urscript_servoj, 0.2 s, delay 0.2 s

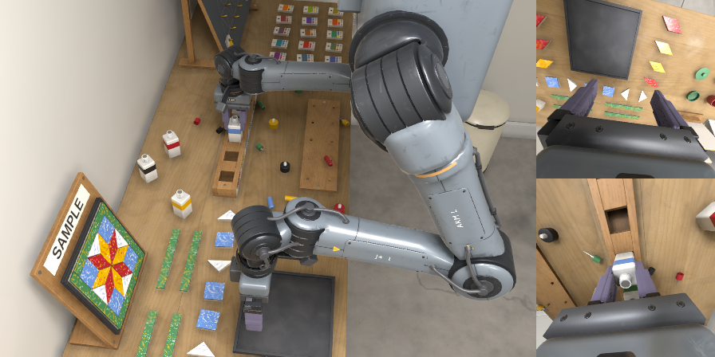R joints -9 -2 7 97 29 -88 54, 363 -318 85, 0 0 -100, 100 0 0, 35. L joints -36 7 -1 136 28 -100 -23, 220 290 209, 0 0 -100, 0 100 0, 94. Torso joints 696. Base. Camera 146 804 1119, 7 -67 -74, -99 -11 0
servoj([-0.1499, -0.0375, 0.1217, 1.6873, 0.5044, -1.5291, 0.9387]) # right
rq_move(161) # right
servoj([-0.6329, 0.1199, -0.0191, 2.3697, 0.4899, -1.7528, -0.3965]) # left
rq_move(0) # left
set_torso([0.696])
set_base([0.000, 0.000, 0.0000])

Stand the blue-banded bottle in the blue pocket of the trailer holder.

servoj([-0.1374, -0.0649, 0.1512, 1.6326, 0.4893, -1.4768, 0.9227]) # right
rq_move(187) # right
